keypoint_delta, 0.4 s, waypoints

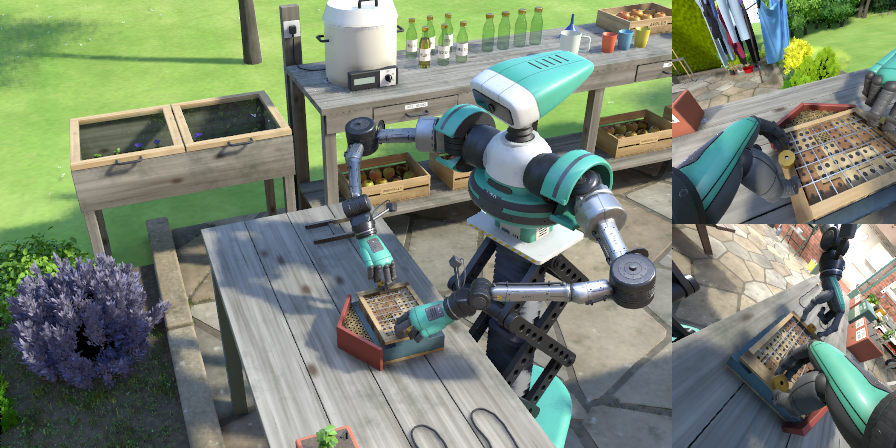R 84 1163 1604, -1 100 1, 49 1 -87, 19, tips 15 30 124, 24 64 125, 6 65 125, -10 40 60, -21 40 54. L 150 1166 1410, -23 86 45, 95 9 31, 52, tips 16 -14 124, 24 -80 126, 7 -80 125, -10 -40 66, -21 -39 59. Base. Camera 1263, -2 52 86, 100 4 0

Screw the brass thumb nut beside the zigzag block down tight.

R498501499523501489476500509t501510498i499494499m500494498r500501496l500500498 L500507500504502501496500498t492502500i500500500m500500500r500500500l499500499 B500500500
